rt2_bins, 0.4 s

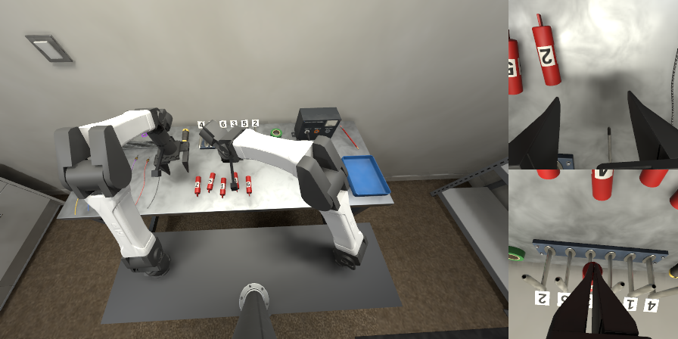R 431 64 113, 64 0 -76, 0 100 0, 2. L 400 297 81, -3 -5 -100, -9 100 -4, 75. Camera 22 -3 691, 52 -2 -85, -4 -100 0

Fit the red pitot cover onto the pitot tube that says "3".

0 144 128 129 126 132 130 255 128 128 128 128 128 128 0
